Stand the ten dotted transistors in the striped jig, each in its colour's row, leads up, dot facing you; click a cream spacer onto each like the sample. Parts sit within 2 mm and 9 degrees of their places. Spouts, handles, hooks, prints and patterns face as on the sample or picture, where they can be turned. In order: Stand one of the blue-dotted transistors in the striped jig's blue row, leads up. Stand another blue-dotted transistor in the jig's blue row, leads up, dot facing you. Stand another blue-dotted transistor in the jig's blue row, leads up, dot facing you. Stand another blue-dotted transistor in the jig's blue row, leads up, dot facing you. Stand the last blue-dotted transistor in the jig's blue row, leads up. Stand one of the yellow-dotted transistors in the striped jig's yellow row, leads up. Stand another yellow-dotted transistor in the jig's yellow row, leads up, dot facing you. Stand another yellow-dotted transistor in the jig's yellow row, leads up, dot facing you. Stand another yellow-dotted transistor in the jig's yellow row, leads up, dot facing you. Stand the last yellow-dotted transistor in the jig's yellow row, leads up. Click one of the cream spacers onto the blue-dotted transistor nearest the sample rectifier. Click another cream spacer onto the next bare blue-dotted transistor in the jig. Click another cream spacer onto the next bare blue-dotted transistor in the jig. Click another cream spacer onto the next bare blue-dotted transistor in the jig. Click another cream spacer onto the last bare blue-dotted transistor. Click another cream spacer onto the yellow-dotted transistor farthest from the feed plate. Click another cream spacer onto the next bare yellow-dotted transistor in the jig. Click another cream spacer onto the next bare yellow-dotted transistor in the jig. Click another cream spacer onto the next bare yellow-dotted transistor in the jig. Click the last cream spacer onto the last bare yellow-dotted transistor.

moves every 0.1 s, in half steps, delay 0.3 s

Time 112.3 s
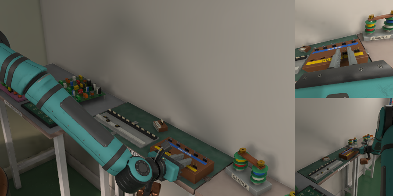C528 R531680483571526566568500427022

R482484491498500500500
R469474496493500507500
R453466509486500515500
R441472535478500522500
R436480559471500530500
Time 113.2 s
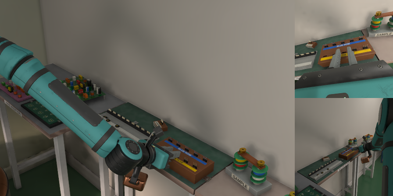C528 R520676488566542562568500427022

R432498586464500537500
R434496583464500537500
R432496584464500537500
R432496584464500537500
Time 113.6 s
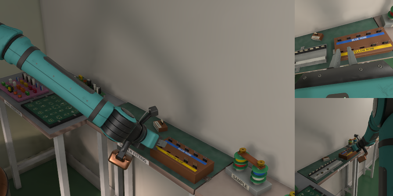C528 R510676501555566552568500427022

R432498584464500537500
R432498584464500537500
R434500583464500537500
R434502581464500537500
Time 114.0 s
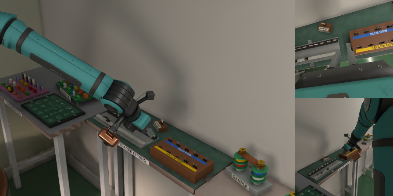C528 R499676515540584537568500427022

R434506581464500537500
R432508582466500537500
R432510582466500537500
R433514579466500539500
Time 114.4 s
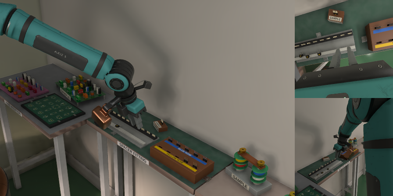C528 R489676528521596519568499427022

R440522574466500539500
R447526565466500537500
R460526548469500532500
R473522531474500527500
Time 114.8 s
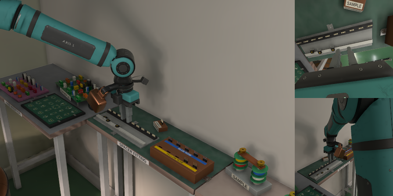C528 R478678541501600500568500427022

R486514515
hold
hold
hold
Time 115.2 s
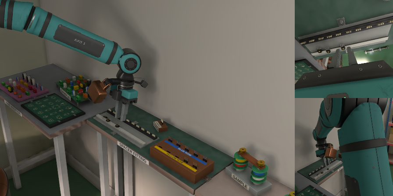C528 R472683549484597484568499427022

R498498500
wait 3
R499498496
R499498494
hold
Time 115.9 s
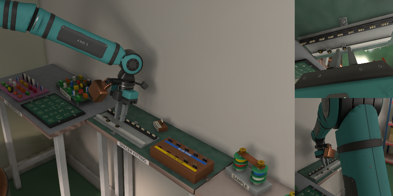C528 R472684549482597482568500427022

hold
hold
R498510498500498502500
R496522499
R496530499
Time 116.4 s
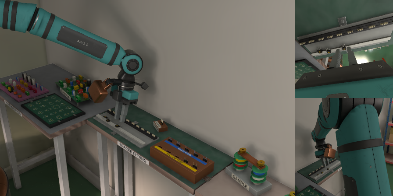C528 R472684549482597482568500427022

R498530498
R498522498
R498516498
hold
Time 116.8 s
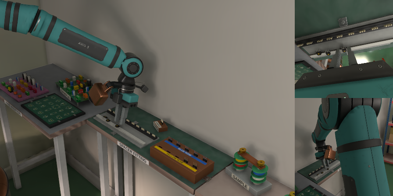C528 R472687549481596482569500428022

hold
hold
R500498498500500500488
hold
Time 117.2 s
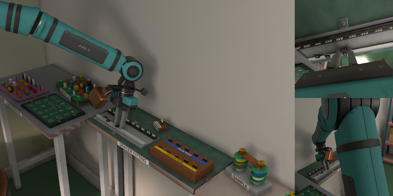C528 R471690549481596482569500428022

hold
hold
R498498498500500500496
R498498498500500500505
hold
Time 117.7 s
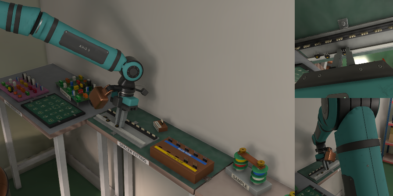C528 R471690549481596482569500428014

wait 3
R500486498
R501474496502500498500
R512454486507500493500
R521442472514500485500
R535442457522500476500
R545448447529500468500
R552458438532500466500
